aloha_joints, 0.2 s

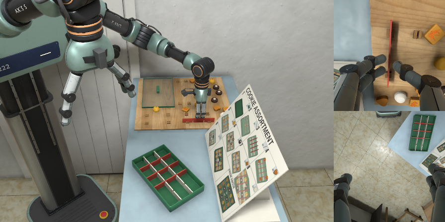R joints 110 -21 5 8 -114 -67, 623 -11 1378, 0 0 -100, 0 100 0, 126, tips 0 -75 146, 12 74 147, -12 74 147. L joints 0 54 82 54 -85 -47, 411 555 909, 0 0 -100, -76 65 0, 11, tips 0 15 145, 12 -13 147, -12 -14 146. Torso joints 831. Base. Camera 1073 -225 1741, -58 52 -63, 67 75 0
[-0.003, 0.934, 1.434, 0.941, -1.483, -0.821, 0.09, 0.000, 0.015, 0.145, 0.012, -0.013, 0.147, -0.012, -0.014, 0.146, 1.923, -0.360, 0.095, 0.134, -1.994, -1.176, 1.00, 0.000, -0.075, 0.146, 0.012, 0.074, 0.147, -0.012, 0.074, 0.147, 0.831, 0.000, 0.000, 0.000]

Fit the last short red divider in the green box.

[-0.001, 0.925, 1.428, 0.931, -1.480, -0.824, 0.09, 0.000, 0.014, 0.145, 0.012, -0.014, 0.147, -0.012, -0.013, 0.146, 1.922, -0.361, 0.097, 0.133, -1.995, -1.175, 1.00, 0.000, -0.075, 0.146, 0.012, 0.074, 0.147, -0.012, 0.074, 0.147, 0.831, 0.000, 0.000, 0.000]
